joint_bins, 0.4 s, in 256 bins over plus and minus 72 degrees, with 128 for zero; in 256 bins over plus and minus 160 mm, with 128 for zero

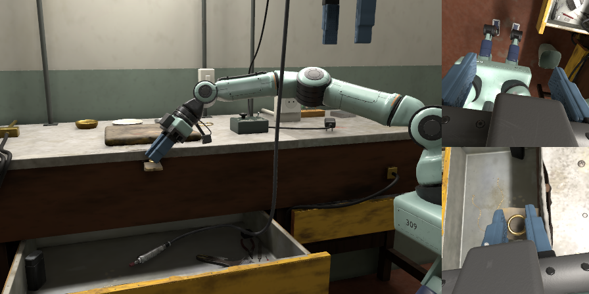R joints 47 51 53 48 -37 42 -30, 598 -468 321, 69 9 -72, 14 -99 0, 26. L joints -64 32 -23 44 -9 113 39, 292 -59 624, 0 0 -100, 0 -100 0, 94. Torso joints 287. Camera 747 617 599, -29 -93 -23, -95 30 0

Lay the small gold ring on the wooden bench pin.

127 129 128 126 128 128 127 111 128 128 128 127 128 128 128 255 128
